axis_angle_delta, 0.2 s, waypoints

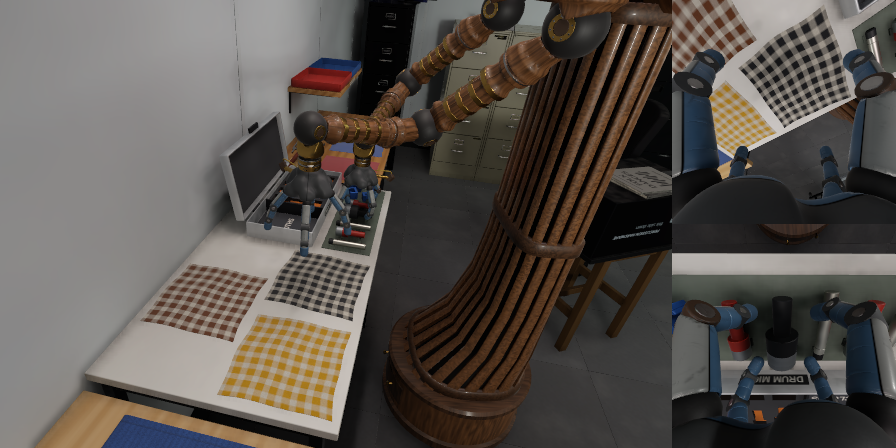R 485 -144 874, 1 0 -100, 83 56 1, 104, tips 0 -62 179, 62 0 179, 0 62 179, -62 0 179. L 644 262 1031, 0 0 -100, 0 -100 0, 195, tips 0 110 179, 110 0 179, 0 -110 179, -110 0 179. Base. Camera 577 1213 1640, -1 -85 -53, -100 -3 6

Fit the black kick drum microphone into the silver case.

right position: 0.0 0.0 0.1; rotation: -0.11 0.79 0.61 0.9; gripper: 10.5; thumb: 0.0 0.0 0.0; index: 0.0 0.0 0.0; middle: 0.0 0.1 0.0; ring: 0.0 0.0 0.0
left rotation: -0.29 0.95 0.07 0.1
base: 0.0 0.0 0.0
